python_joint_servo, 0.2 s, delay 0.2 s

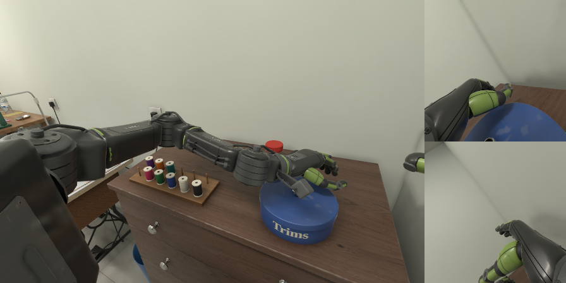R joints 37 5 -4 114 -110 54 -135, 494 -23 325, -2 100 4, 91 0 42, 96, tips 15 -12 123, 21 106 124, 4 106 125, -13 107 122, -28 104 102. L joints 71 52 -83 114 7 -71 93, 592 217 61, 54 0 -84, -82 -23 -53, 11, tips 68 -62 97, 21 -90 126, 4 -87 126, -14 -90 122, -28 -88 109. Torso joints 398. Camera 248 -112 403, 20 88 -44, 96 -26 -9
right.servo_j([0.645, 0.087, -0.070, 1.990, -1.929, 0.938, -2.352])
right.gripper.move(0.096)
right.move_thumb(0.015, -0.012, 0.123)
right.move_index(0.021, 0.106, 0.124)
right.move_middle(0.004, 0.106, 0.125)
right.move_ring(-0.013, 0.107, 0.122)
right.move_little(-0.028, 0.104, 0.102)
left.servo_j([1.233, 0.901, -1.450, 1.990, 0.116, -1.237, 1.625])
left.gripper.move(0.011)
left.move_thumb(0.068, -0.062, 0.097)
left.move_index(0.021, -0.090, 0.126)
left.move_middle(0.004, -0.087, 0.126)
left.move_ring(-0.014, -0.090, 0.122)
left.move_little(-0.028, -0.088, 0.109)
torso.move(0.398)

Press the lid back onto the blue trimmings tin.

right.servo_j([0.641, 0.087, -0.070, 1.991, -1.927, 0.937, -2.356])
left.servo_j([1.412, 0.914, -1.367, 1.994, 0.356, -1.282, 1.467])
left.gripper.move(0.096)
left.move_thumb(0.018, 0.013, 0.123)
left.move_index(0.021, -0.106, 0.124)
left.move_middle(0.004, -0.106, 0.125)
left.move_ring(-0.012, -0.107, 0.122)
left.move_little(-0.028, -0.104, 0.102)
torso.move(0.399)
